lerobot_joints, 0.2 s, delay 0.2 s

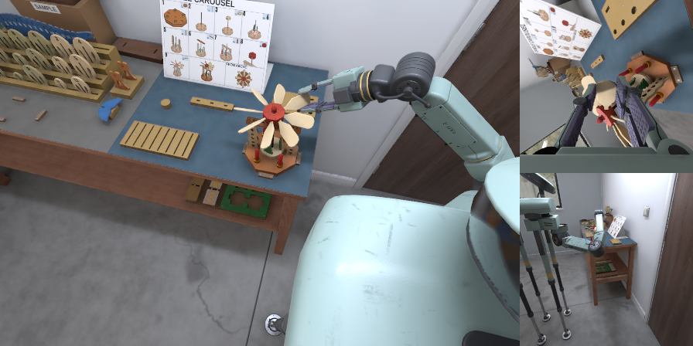R joints 52 84 -55 129 -78 68 114, 613 215 1050, 23 76 -61, -46 -47 -76, 32. Torso joints 608. Base. Camera 81 222 1541, 50 11 -86, 23 -97 0
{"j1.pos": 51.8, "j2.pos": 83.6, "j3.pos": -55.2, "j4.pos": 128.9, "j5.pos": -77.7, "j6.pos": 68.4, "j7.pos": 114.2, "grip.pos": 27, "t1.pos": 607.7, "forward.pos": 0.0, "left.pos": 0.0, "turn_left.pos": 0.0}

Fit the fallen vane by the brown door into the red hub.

{"j1.pos": 50.8, "j2.pos": 85.0, "j3.pos": -55.2, "j4.pos": 129.2, "j5.pos": -77.6, "j6.pos": 68.6, "j7.pos": 115.5, "grip.pos": 22, "t1.pos": 607.6, "forward.pos": 0.1, "left.pos": -0.2, "turn_left.pos": 0.0}
